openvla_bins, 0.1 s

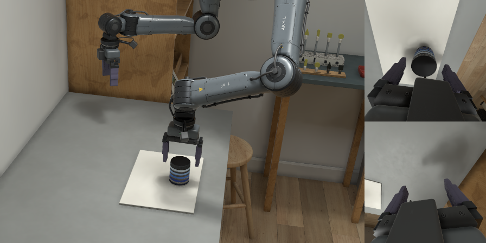R -273 -166 2085, -7 89 45, -38 -44 81, 94. L -2 122 1775, -6 89 46, 98 13 -13, 94. Base. Camera 1009, 7 -89 -46

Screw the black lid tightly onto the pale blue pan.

128 128 128 128 128 128 255 129 120 125 130 98 113 255 128 128 128
